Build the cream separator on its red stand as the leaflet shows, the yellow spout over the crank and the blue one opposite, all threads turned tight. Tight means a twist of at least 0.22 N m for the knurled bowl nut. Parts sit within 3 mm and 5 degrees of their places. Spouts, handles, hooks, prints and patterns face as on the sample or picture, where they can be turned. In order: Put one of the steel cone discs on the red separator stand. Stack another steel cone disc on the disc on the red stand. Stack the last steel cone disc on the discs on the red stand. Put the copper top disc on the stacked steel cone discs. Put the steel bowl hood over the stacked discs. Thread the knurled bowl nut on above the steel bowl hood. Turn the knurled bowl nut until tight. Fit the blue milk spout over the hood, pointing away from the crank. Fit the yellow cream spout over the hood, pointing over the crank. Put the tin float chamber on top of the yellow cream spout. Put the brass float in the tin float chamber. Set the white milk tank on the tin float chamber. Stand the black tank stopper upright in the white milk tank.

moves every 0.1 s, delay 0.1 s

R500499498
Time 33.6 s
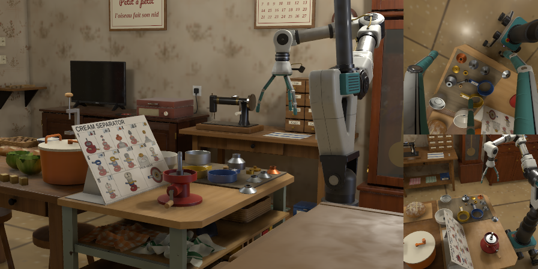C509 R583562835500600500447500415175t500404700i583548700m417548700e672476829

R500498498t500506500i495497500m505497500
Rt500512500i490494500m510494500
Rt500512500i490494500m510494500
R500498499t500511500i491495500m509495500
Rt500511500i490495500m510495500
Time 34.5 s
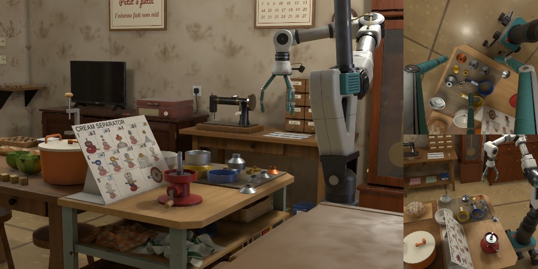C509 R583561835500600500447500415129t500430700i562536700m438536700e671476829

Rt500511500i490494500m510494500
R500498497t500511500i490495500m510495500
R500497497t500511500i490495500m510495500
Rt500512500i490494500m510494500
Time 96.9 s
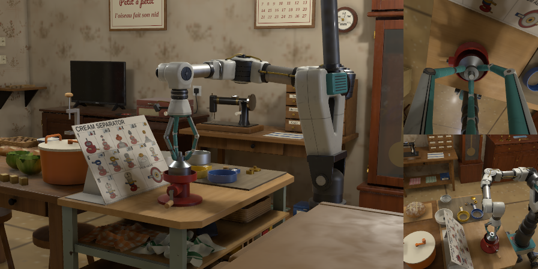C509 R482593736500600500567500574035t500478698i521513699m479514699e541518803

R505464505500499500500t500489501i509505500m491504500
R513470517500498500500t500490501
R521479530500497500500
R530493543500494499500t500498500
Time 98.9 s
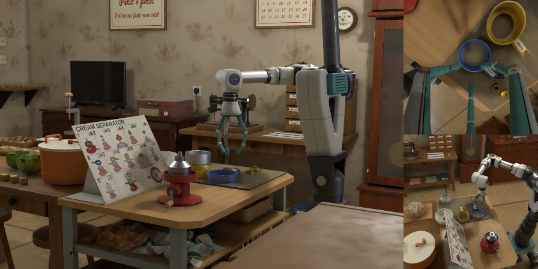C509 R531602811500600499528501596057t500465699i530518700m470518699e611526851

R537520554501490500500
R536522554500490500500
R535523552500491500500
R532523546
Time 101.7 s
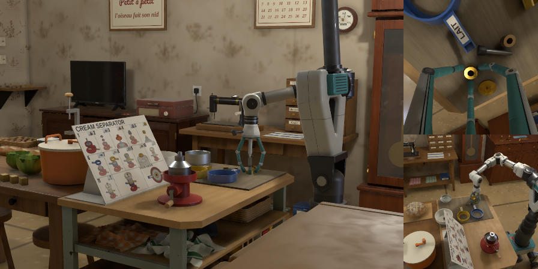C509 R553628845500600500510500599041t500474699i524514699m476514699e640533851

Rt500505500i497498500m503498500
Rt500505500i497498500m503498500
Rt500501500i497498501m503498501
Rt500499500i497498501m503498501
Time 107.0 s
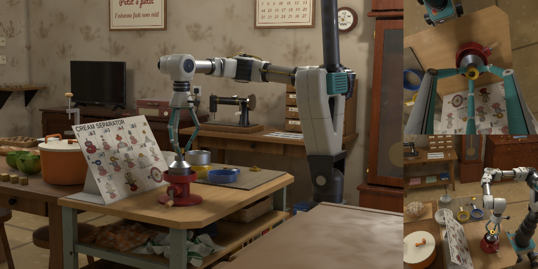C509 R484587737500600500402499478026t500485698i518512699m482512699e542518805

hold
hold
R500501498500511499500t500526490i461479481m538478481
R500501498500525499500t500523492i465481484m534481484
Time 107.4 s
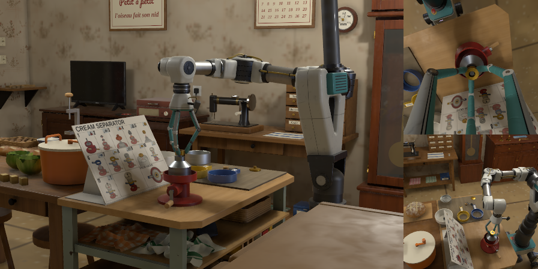C509 R484588737499600500402499478026t500484698i518512699m482512699e542519805

R500501498500543499500t500520493i468483485m531482486
R500501497500557499500t500519494i470485487m529484487
R500501497500566500500t500518494i471486488m528484488
R499501497501570500500t500517495i472487489m526485489e499493497
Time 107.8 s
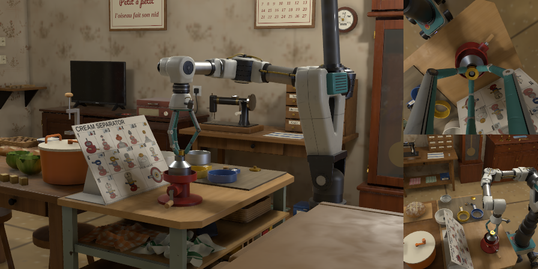C509 R484588736500600499401500517027t500484698i518512699m482512699e542519804

R499501497501571500500t500516495i473487489
R499501498500571499500i473488489m525486490
R499501498500571500500i474488490
R498501499500572500500t500516495m524487490
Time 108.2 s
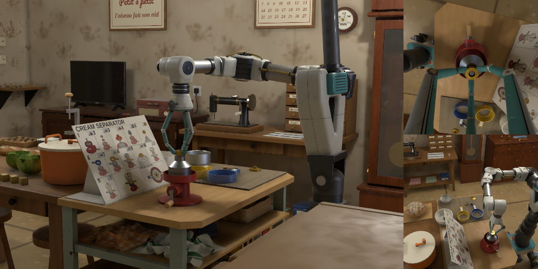C509 R483588736500600500443500582027t500483699i518512699m482512699e542516803

R498501499500572500500
R498501500500572500500
R499501500500571500500
R499501500500571500500e501494500
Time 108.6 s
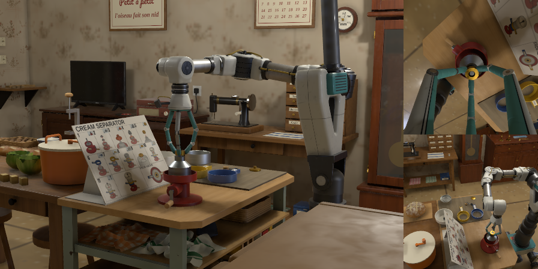C509 R483588736500600500521500598027t500483699i518512699m482512699e542515803

R499501501500572500500
R499501501500572500500t500515495i474489490m524487491
R500500501500572500500
R500500501500571500500
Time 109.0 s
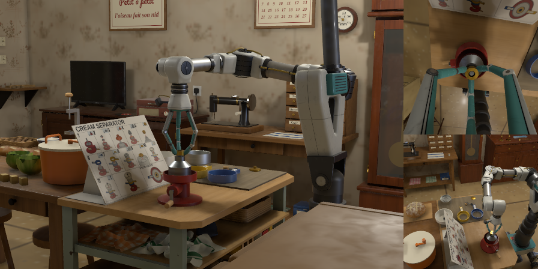C509 R482588736500600500585500552027t500483699i518512699m482512699e542512803

R500500501500571500500
R501500501500572500500e501492499
R501500501500572500500
R501500500500571500500
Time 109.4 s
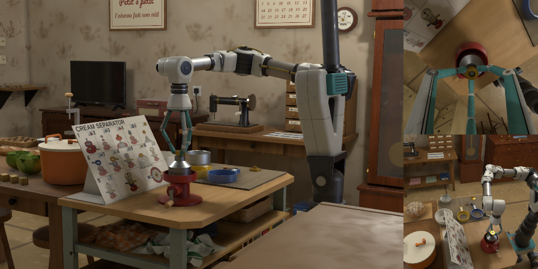C509 R482588737500600500597500474027t500483699i518512699m482512699e542510803

R502500500500571500500i475489490m523487491
R502500500500571500500
R502500499500571500500e503489499
R502500499500569500500m524487490
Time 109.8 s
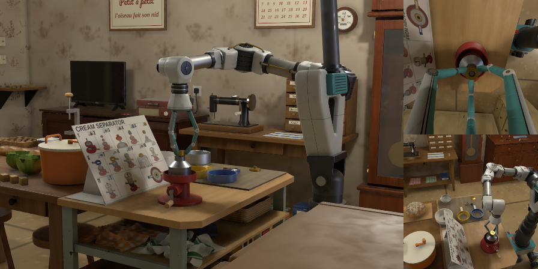C509 R483588737500600500547500412027t500483698i518512699m482512699e543507802

R502500498500560500500
R501500498500547500500
R501500498500529500500
R500500498500515500500
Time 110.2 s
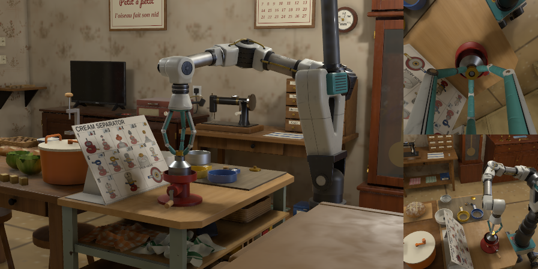C509 R483588737500600500478500402027t500483699i518512699m482512699e544503802

hold
hold
hold
hold
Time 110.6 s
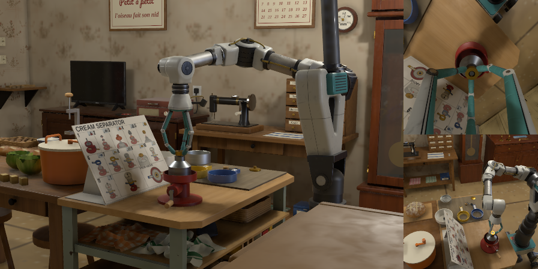C509 R483588737500600500466500406027t500483699i518512699m482512699e544502801

R500500498500498500500t500508498i487494496m512493496
R500500499500494500500t500501500i500500501m500500501
R500500499500485500500t500499500i501501500m499501500
R499500499500473500500t500499500i501501500m499501500
R499500499500457500500t500498499i501501499m499501499
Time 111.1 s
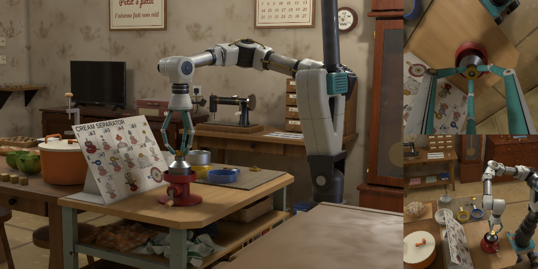C509 R483588737500600500475500403031t500481699i520513699m480512699e544503801

R499499499500443500500t500498500i502501500m498502500
R499499499500434500500t500492500i505501500m496503500
R499499498500431500500m496501501
R498500498500430500500i502500500m498500500
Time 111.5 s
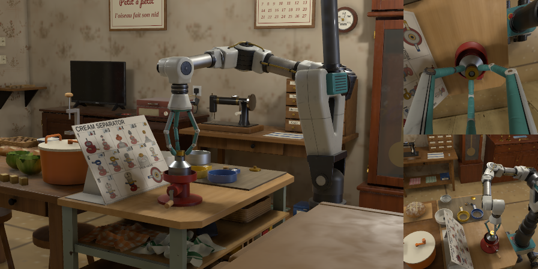C509 R483589737500600499538499407040t500475699i523514699m477515699e543506802

R499499497500429501500m500499500
R499499497500429501500
R500499497501429501500
R500499497501429500500e498507499
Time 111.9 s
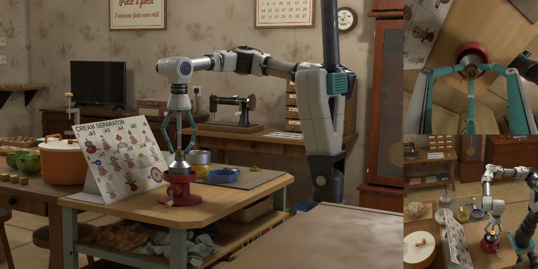C509 R482589737500600499593500463043t500472699i524514699m476514699e542510803

R500499497500429500500
R500499497500429500500
R501499497500429500500
R501499497500429501500
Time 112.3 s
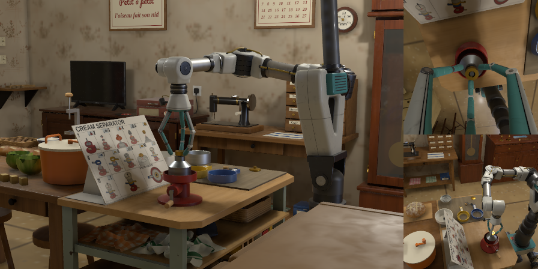C509 R482589736500600500591500543043t500472699i524514699m476514699e542512802

R502500497500429500500
R502500497500429500500
R502500498500429500500
R502499498500429500500
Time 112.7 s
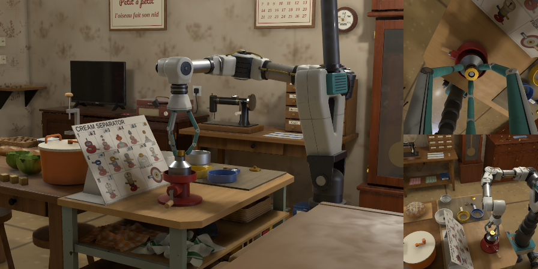C509 R482589736500600500531500595043t500472699i524514699m476514699e541515803

R502498499500429500500e500503501
R502499499500429500500
R502499500500429500500
R502500500500429500500
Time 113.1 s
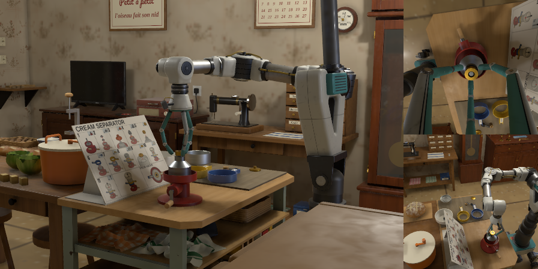C509 R483589736500600500452500588043t500472699i524514699m476514699e541516803

R502500500500429500500
R502499500500429500500
R501499500500431500500
R501499500500440500500
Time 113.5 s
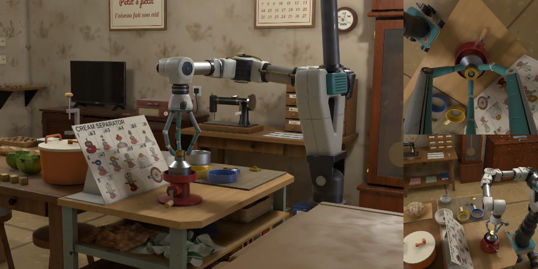C509 R483589736500600500403500526043t500472699i524514699m476514699e541518804

R501499500500453500500
R501499499500470500500
hold
hold
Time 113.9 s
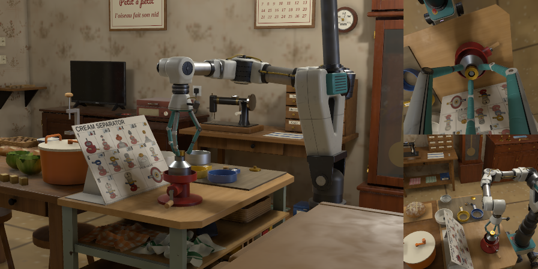C509 R484589737500600500403500475043t500472699i524514699m476514699e542519804

hold
hold
R500499499500502500500t500501500i498499500m502499500
R500499499500503500500t500504500i496498500m503498500
Rm503498500
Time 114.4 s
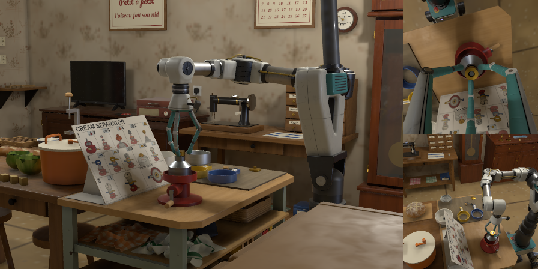C509 R484589737500600500404500473041t500473699i523514699m477513699e542520804

Rt500504500i497498500m503498500
Rt500503500i497498500m503498500
Rt500503500i497498500m503498500
R501499498500502500500t500503500i501500500m499500500
R501499498500506500500t500503501
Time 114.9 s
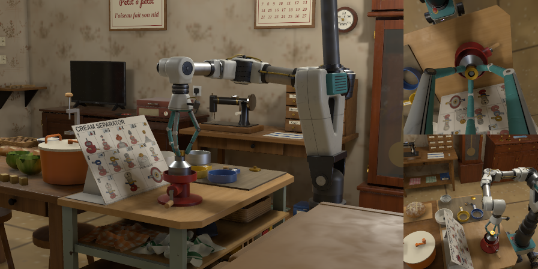C509 R484589737500600500403500475032t500479699i520512699m480511699e542520804

R501500498500515500500t500503501
R500500498501527500500t500504500
R500500498501543500500t500504499i495497499m505497499
R499499497500557500500t500509496i488493496m512493496
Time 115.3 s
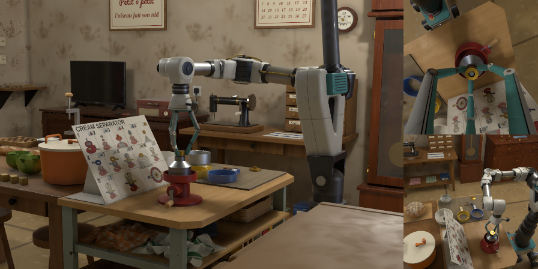C509 R484589737500600500400500495032t500481700i521512699m479512699e542519804

R499499496500565500500t500511496i486493496m514492496e500495499
R499499497500569500500t500512496i485492495m515492495e500492498
R498499497500570500500t500514495i483491494m517491494
R498498497500571501500t500516494i481490493m519490493
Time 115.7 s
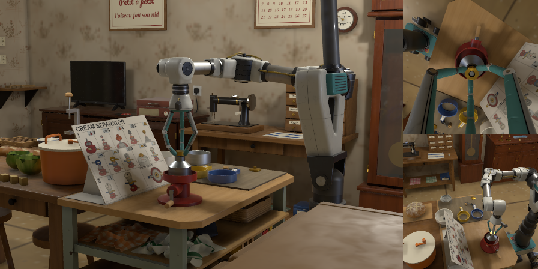C509 R484589736500600500422500563028t500482699i519510699m481510699e541518803

R498499498500571501500i480489493m521489493
R497498498501571500500t500518494i478487491m524488491
R497498499500571500500t500517494
R497498500500571500500i477487491
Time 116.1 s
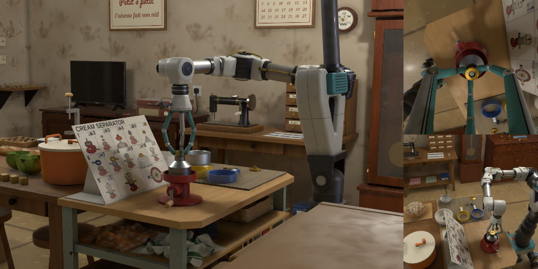C509 R483589736500600500492500600027t500483698i519511699m481510699e541516803

R498498500500571500500
R498498501500571500500
R498498501500571500500
R499498501500571500500
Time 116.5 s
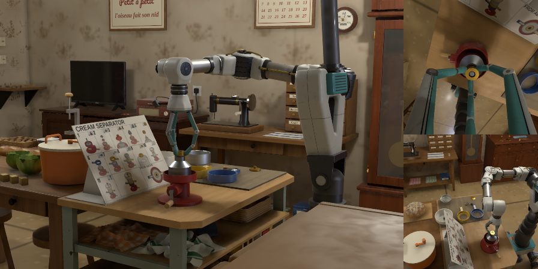C509 R482589736500600500567500575027t500484698i519510699m481511699e541514802

R499498501500571500500
R500498501501570500500
R500498501501570500500t500513496i480489493m519489493e501489498
R501498501501570500500t500510497i484491494m516491494
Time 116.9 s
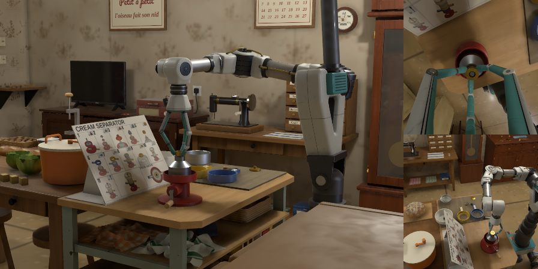C509 R482589736500600500600500503027t500484698i519510699m481511699e542512803

R502498501500571500500
R502498501500571500500
R502498500500571500500
R502498500500571500500
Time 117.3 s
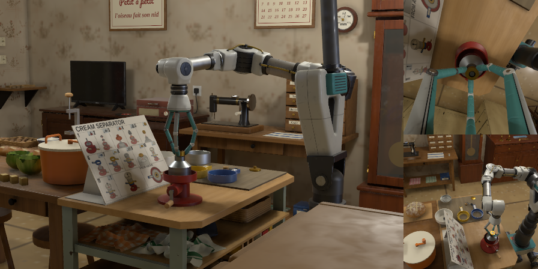C509 R482589737500600500571500430028t500483698i520510699m481511699e543509802

R503498499500571500500t500512497i482491494m517490494
R503498499500569500500t500511497i482492494m515491495
R502498498500560500500
R502498498500547500500
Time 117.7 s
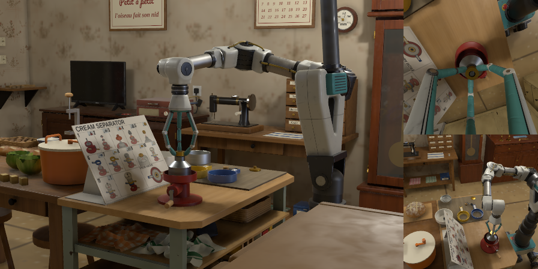C509 R483589737500600500499500400028t500483699i520510699m481511699e543505802

R501498498500530500500
hold
hold
hold
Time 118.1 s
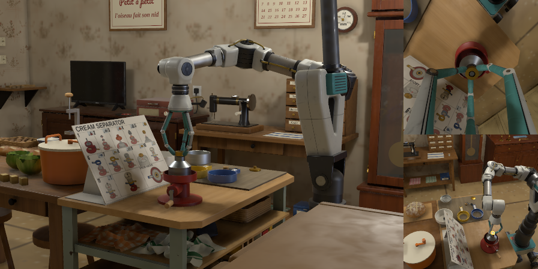C509 R483589737500600500466500406028t500483699i520510699m481510699e544504802

hold
R500498498500498500500t500508498i487494496m511493496
R500498498500494500500t500503499i495498499m504498499
R500498498500485500500t500499500i501500500m500501500
R500499499500473500500i501501500m499501500
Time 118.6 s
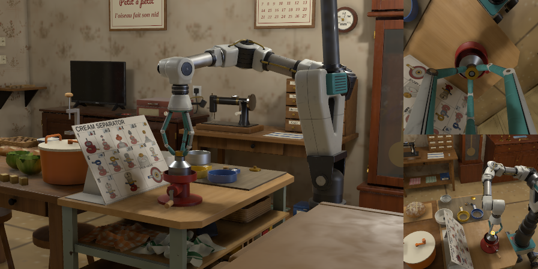C509 R483589737500600500469500405029t500482699i520511699m481510699e544504802

R500499499500457500500t500499500i502501500m499502500
R499499499501442500500t500498500i502501500m498502500
R499499499501433500500t500493500i504502500m496503500
R498500498500429500500t500493500i503502500e498508500
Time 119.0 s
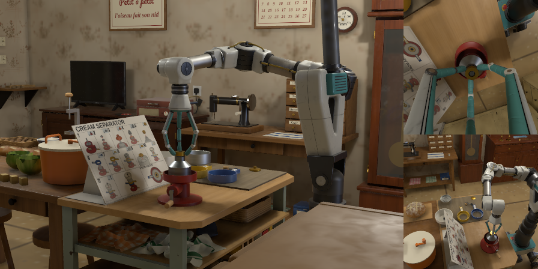C509 R483589737500600500519500402035t500479699i523512699m478512699e543506802

R499500498500428500500t500495500i501501500
R499499498500428500500
R499499497500427501500t500499500
R499499497500427501500
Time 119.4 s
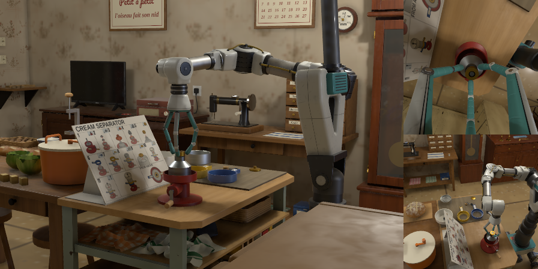C509 R482589737500600500585500447043t500473699i525514699m476514699e543508802

R500499497500427500500
R501499497500428500500
R501500496500428500500
R501499497500428501500
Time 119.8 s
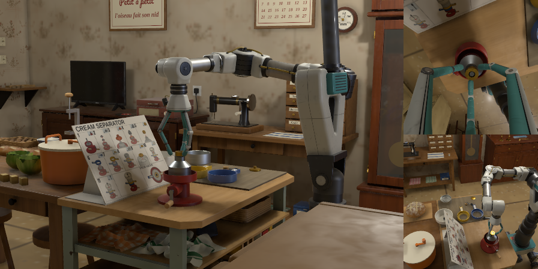C509 R482589736500600500596500527043t500472699i525514699m476514699e542512802

R501499497500427501500
R502499497500427500500
R502499497500427500500
R502499498500428500500
